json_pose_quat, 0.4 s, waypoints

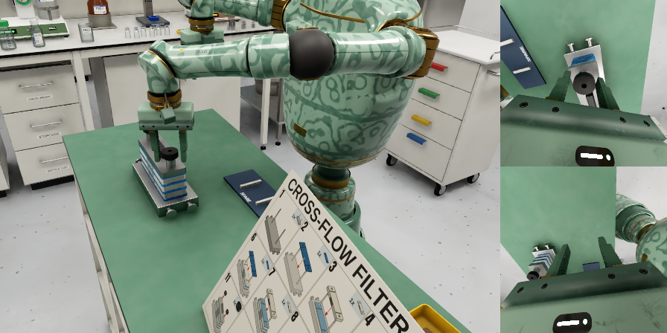R 367 -190 217, 0 0 -100, -100 -4 0, 53. L 571 82 136, -1 2 -100, 88 -48 -2, 47. Base. Camera 818 851 591, -44 -74 -52, -87 49 3
{"right": {"position": [0.367, -0.190, 0.217], "rotation": [0.001, 0.720, -0.694, -0.002], "gripper": 0.053}, "left": {"position": [0.571, 0.082, 0.136], "rotation": [0.010, -0.860, -0.511, 0.000], "gripper": 0.047}, "base": [0.000, 0.000, 0.000]}

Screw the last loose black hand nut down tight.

{"left": {"position": [0.571, 0.081, 0.136], "rotation": [0.006, -0.764, -0.645, 0.000]}}
